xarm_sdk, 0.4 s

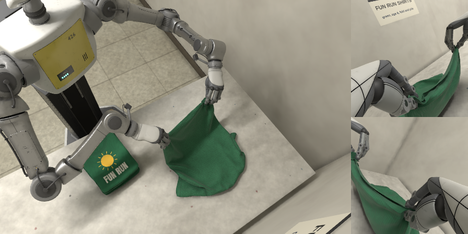R 566 10 189, 32 22 -92, 87 31 37, 0, tips 20 56 129, 25 65 137, 5 58 134, -11 54 132. L 614 288 190, 15 -44 -89, -66 62 -42, 0, tips 17 -43 135, 26 -57 136, 5 -53 136, -12 -51 132. Base. Camera 817 -301 1165, -25 39 -89, 81 58 3
right.set_servo_cartesian([566.1, 9.7, 188.7, 158.0, -5.3, 111.9])
right.set_gripper_position(0)
right.move_thumb(19.8, 55.8, 129.4)
right.move_index(25.2, 65.3, 136.9)
right.move_middle(4.8, 58.2, 133.9)
right.move_ring(-11.1, 54.1, 131.5)
left.set_servo_cartesian([614.4, 288.0, 189.7, -154.7, -11.3, -138.6])
left.set_gripper_position(0)
left.move_thumb(17.3, -43.4, 134.5)
left.move_index(25.7, -57.3, 136.2)
left.move_middle(5.5, -53.4, 136.2)
left.move_ring(-11.6, -51.5, 131.6)
base.move(0.0, 0.0, 0.0)

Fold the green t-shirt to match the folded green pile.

right.set_servo_cartesian([530.5, 16.6, 152.3, 160.1, -3.5, 115.8])
right.move_thumb(21.8, 80.8, 114.5)
right.move_index(20.7, 36.3, 123.6)
right.move_middle(5.5, 48.8, 129.0)
left.set_servo_cartesian([578.5, 294.2, 152.9, -157.9, -7.9, -140.2])
left.move_thumb(23.1, -84.4, 110.7)
left.move_index(19.4, -32.3, 123.9)
left.move_middle(5.0, -39.5, 127.9)
left.move_ring(-11.5, -51.4, 131.5)
